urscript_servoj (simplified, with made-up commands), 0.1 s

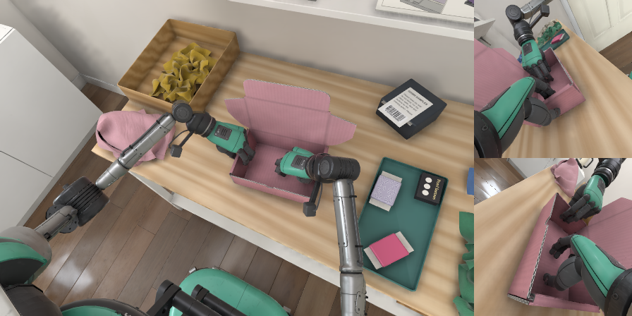R joints 45 23 -35 77 68 -73 -65, 557 -79 18, 15 2 -99, 6 100 3, 43, tips 14 18 123, 23 78 125, 6 75 125, -10 41 63, -21 40 57. L joints 45 26 -34 80 79 -75 -60, 537 79 45, 3 -15 -99, -11 98 -15, 12, tips 15 -35 124, 24 -62 125, 6 -62 125, -10 -43 56, -22 -42 51. Torso joints 231. Base. Camera 273 -211 776, 32 36 -88, 46 -87 -19
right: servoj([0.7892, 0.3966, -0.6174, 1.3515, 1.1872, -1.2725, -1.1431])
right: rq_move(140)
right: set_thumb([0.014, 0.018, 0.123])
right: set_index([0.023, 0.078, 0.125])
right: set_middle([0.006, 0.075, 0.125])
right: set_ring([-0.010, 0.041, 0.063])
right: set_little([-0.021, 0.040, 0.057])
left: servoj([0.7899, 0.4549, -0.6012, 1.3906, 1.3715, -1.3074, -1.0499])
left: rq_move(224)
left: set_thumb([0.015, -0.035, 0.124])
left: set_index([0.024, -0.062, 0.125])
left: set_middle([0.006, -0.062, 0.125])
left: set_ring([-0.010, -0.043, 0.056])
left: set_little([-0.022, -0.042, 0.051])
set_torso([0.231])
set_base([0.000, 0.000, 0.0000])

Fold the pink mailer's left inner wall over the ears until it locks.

right: servoj([0.7812, 0.3902, -0.6228, 1.3197, 1.1857, -1.2605, -1.1675])
right: rq_move(147)
right: set_thumb([0.015, 0.019, 0.124])
right: set_index([0.023, 0.075, 0.125])
right: set_little([-0.021, 0.040, 0.058])
left: servoj([0.8107, 0.4511, -0.6153, 1.3869, 1.3527, -1.3206, -1.0307])
left: rq_move(223)
left: set_thumb([0.015, -0.034, 0.124])
left: set_index([0.023, -0.063, 0.125])
left: set_little([-0.021, -0.042, 0.051])
set_base([0.000, 0.000, -0.0002])
